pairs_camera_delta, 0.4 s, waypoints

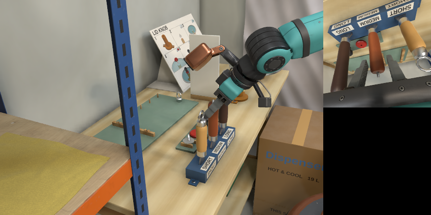R 144 3 860, -44 60 67, -56 40 -72, 43. Camera 545, -6 -90 -44

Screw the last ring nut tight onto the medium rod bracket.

position x=-2 y=-21 z=-9 rotation rx=-0.2 ry=-0.3 rz=+0.4 grip=+1
